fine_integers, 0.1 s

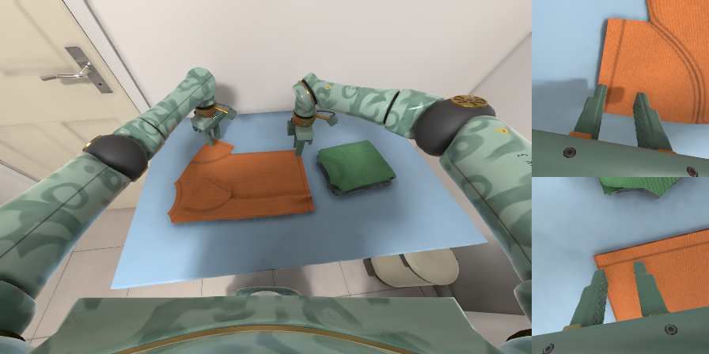R 596 -113 40, 0 -1 -100, -100 -7 0, 30. L 650 194 35, 2 6 -100, -89 46 1, 30. Base. Head 0 56. Camera 160 0 506, 56 0 -83, 0 -100 0
59618,-11305,3984,22931,-21369,76,2954,64964,19369,3535,-16050,26421,636,3018,0,0,0,-4,9773

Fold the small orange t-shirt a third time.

59744,-11308,3930,22970,-21406,169,2954,65188,19371,3395,-16015,26355,595,3018,0,6,-1,22,9776
